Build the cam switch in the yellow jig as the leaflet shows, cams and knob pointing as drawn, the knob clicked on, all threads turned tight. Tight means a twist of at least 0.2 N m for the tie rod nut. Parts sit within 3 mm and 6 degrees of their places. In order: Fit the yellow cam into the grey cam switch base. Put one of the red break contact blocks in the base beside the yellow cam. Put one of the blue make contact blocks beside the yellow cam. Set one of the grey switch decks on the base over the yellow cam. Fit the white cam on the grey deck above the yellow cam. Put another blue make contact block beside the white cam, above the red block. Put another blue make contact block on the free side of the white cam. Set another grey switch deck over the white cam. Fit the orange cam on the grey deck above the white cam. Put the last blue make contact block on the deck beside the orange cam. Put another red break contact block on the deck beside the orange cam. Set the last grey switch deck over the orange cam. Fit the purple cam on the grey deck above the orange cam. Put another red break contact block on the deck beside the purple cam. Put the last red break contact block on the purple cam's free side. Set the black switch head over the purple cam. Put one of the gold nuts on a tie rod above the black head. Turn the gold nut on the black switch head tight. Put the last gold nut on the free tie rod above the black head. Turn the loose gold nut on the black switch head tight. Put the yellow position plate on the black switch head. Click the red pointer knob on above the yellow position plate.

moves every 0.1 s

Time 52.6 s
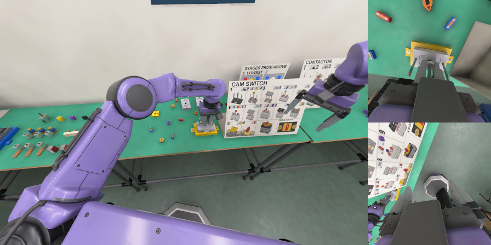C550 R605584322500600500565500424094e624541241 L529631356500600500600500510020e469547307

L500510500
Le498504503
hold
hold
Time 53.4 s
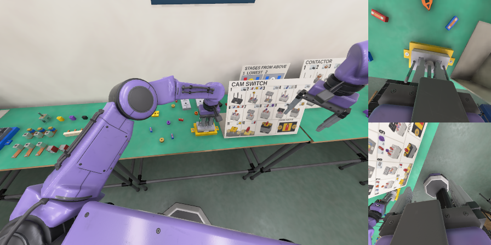C550 R605584322500600500565500424094e624541241 L529634357500600500600500510030e468548307

hold
hold
L500493500
L500482500
L500464500
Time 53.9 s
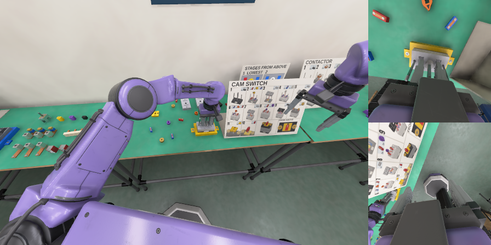C550 R605584322500600500565500424094e624541241 L529632356500600500600500510030e468547307

L500446500
L496439498500501500500
L489444496500504500500
L474462492500511500500e470471495
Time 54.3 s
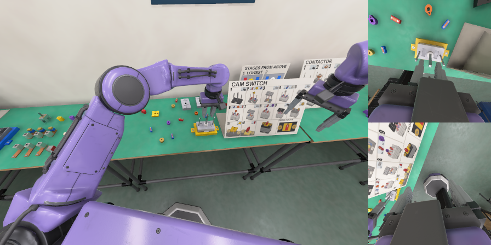C550 R605584322500600500565500424094e624541241 L528613356500600500600500508030e465538304

L455484487499519500500e452471498
L440504482499526500513e439475500
L432518480499531500500e433483500
L429527481500534500500e431493501
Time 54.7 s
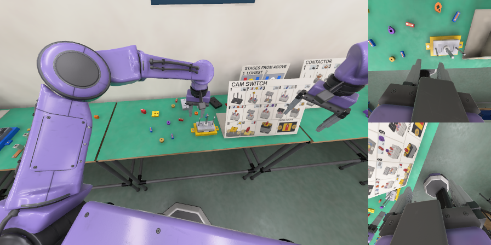C550 R605584322500600500565500424094e624541241 L511611351500600500598500482043e447529303

L428531486500536501500e431503502
L427533492500536501500e433512502
L427533499499536501500e435519500
L426533505499536500500e437525498
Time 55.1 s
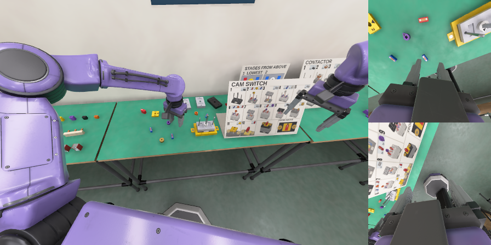C550 R605584322500600500565500424094e624541241 L486621348500600501582500443043e424532304

L427533511499536500500e441530496
L430531514500535500500e447532494
L435529515500534501500e454531492
L446523513500529501500e464527492
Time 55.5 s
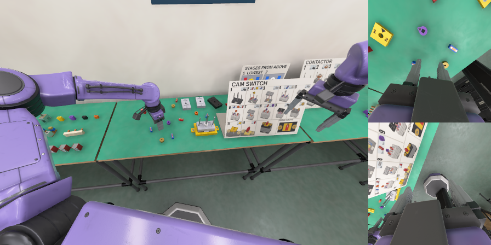C550 R605584322500600500565500424094e624541241 L462632352501600500552499415043e405542302

L459518510500522501500
L474511506501514501500
L487505503
hold
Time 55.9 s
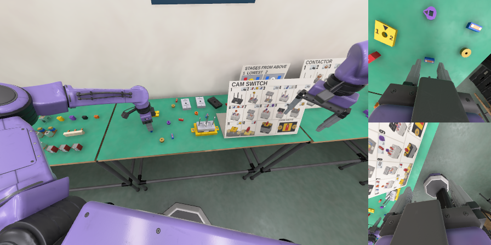C550 R605584322500600500565500424094e624541241 L451637355500600500534500406043e398548300

L499500500500500500500
hold
hold
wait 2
L501508500
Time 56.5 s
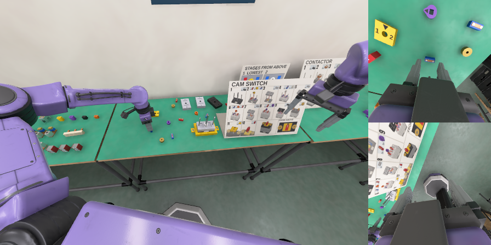C550 R605584322500600500565500424094e624541241 L451637355500600500533500406043e397548300

L501516500
L500521500
L500519500
L500512500
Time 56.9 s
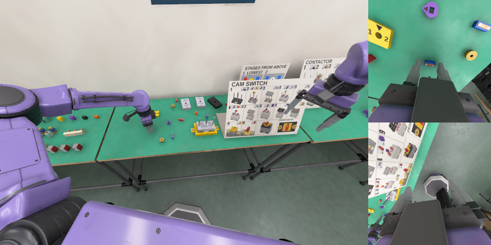C550 R605584322500600500565500424094e624541241 L451642355500600500533500406043e398550301

hold
hold
L500500499
L500500499500500500460
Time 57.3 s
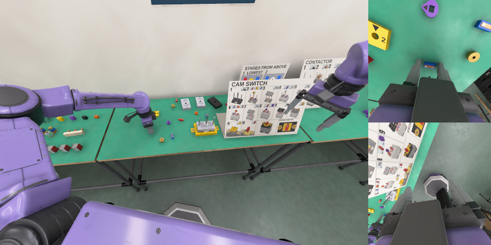C550 R605584322500600500565500424094e624541241 L451644355500600500533500406043e399550302

L500500500500500500460
L500500500500500500471
hold
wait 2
L500488500
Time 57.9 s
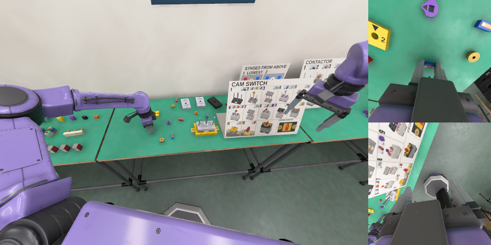C550 R605584322500600500565500424094e624541241 L451644355500600500533500406029e399550302

L502476499
L511466497e501487495
L524463493500502500500e508484498
L544465488500504500500e521481505
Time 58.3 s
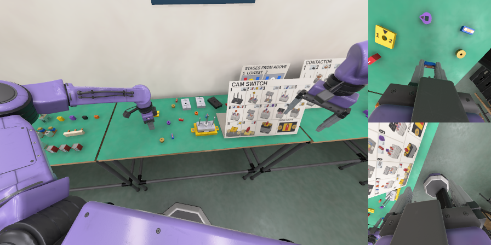C550 R605584322500600500565500424094e624541241 L454635354500600500532500405029e399546300

L560468484500505500500e533479510
L572473482499507500500e543480514
L576475484500507500500e550483515
L578477490500508500500e555487516
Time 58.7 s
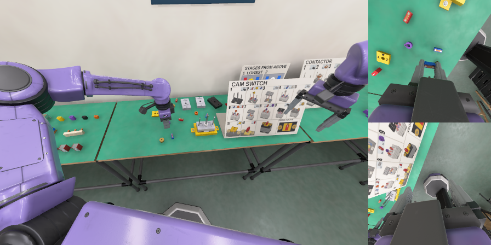C550 R605584322500600500565500424094e624541241 L476624349500600500526500403029e412539304

L578477497500507500500e559492515
L578477507500508499500e563499514
L576478514500507499500e566505512
L573481519500507499500e566512509
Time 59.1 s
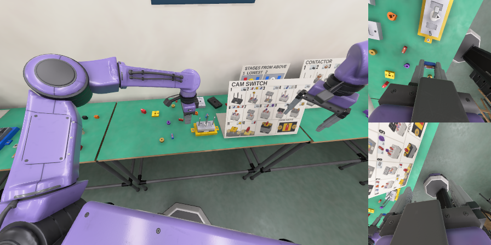C550 R605584322500600500565500424094e624541241 L506616350499600500516500401029e434538309

L567487520500507499500e564517506
L552500517501505499500e551521505
L535514512501503499500
L517533507
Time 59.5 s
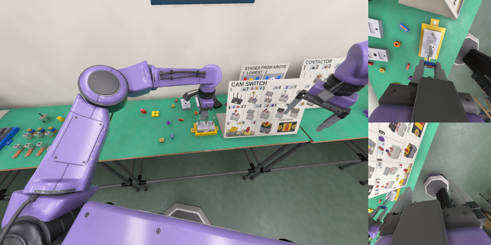C550 R605585322500600500565500424094e623541241 L523616355500600500510500401029e452544311

L505546504
L499546502
L498536502
L499520501
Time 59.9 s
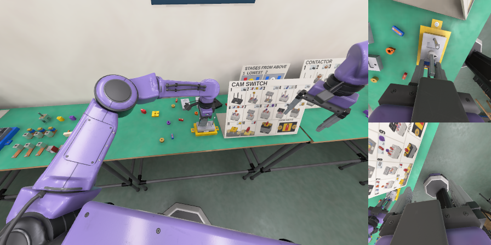C550 R605584322500600500565500424094e624541240 L524631356500600500510500401029e456551313

hold
hold
hold
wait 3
L500501500
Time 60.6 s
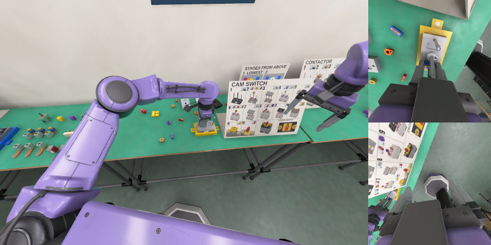C550 R605584322500600500565500424094e624541241 L524632356500600500510500401029e456552313

L499503500500501500500
L499505500
L499505500
L500505500
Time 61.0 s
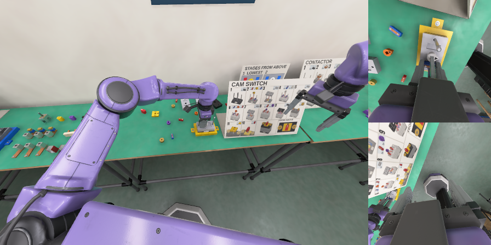C550 R605584322500600500565500424094e624541241 L523633356500600500509500400029e456552313

L500505499
L500504499
hold
hold
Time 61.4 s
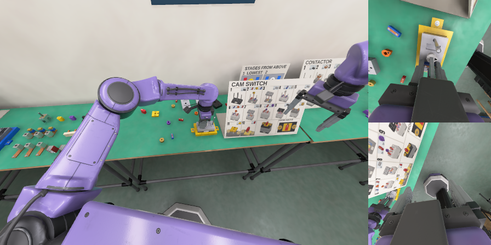C550 R605584322500600500565500424094e624541241 L523634356500600500509500400029e456553314

L500500500500500500510
L500498500500500500509
L500489500
L500476500e496491498
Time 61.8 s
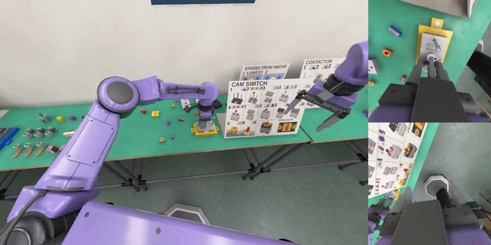C550 R605584322500600500565500424094e624541241 L523633356500600500509500400038e456552313

L500459500e495484496
L499448500e495478493
L497449500e495478493
L494460498500499500500e492482494
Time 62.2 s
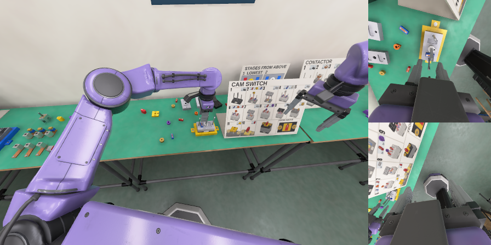C550 R605584322500600500565500424094e624541241 L523616356500600500509500400038e454546312

L482481494500498500500
L468500490500497500505
L453519486500496500500
L444531483499496500500
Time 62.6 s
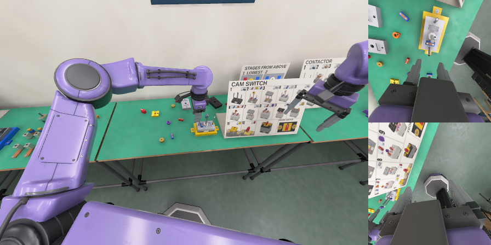C550 R605584322500600500565500424094e623541241 L512617353500600501513501401043e444540311

L440539482499496500500e446500499
L440542481499496500500e448505498
L444540482499495500500e452506496
L450535484500495501500e460506494
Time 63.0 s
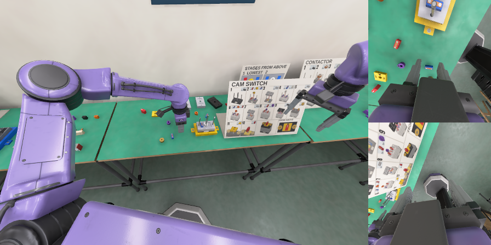C550 R605584322500600500565500424094e624541241 L492631347501600500518500402043e426541310

L461526487500496501500
L473518491500497501500
L485510495
hold
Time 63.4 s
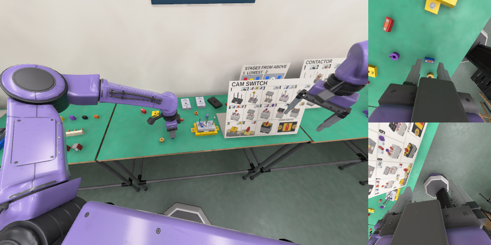C550 R605584322500600500565500424094e624541241 L483637344500600500522501402043e418542308

hold
hold
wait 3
L500509500
L500517500
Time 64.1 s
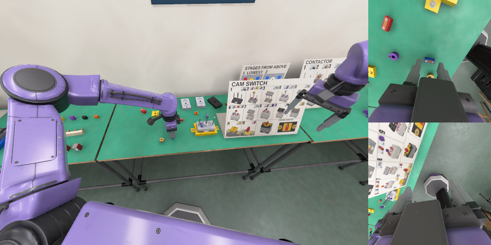C550 R605584322500600500565500424094e624541241 L483638344500600500522500402043e418542308

L500521500
L500518500
L500512500
hold
